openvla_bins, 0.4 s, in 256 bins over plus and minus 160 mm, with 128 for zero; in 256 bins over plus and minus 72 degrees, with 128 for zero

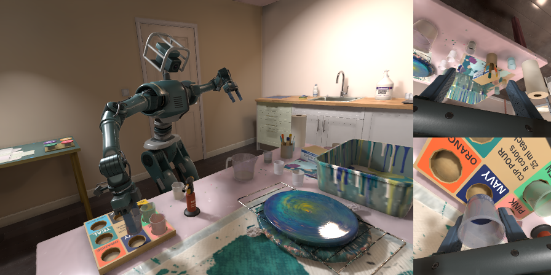R -236 281 708, 24 93 27, -8 -26 96, 55. L 207 -257 1450, 46 89 -8, 61 -25 75, 87. Base. Camera 539, -7 -96 -26

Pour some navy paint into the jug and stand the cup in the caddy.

130 154 135 129 128 127 112 128 128 128 128 128 128 201 128 128 128
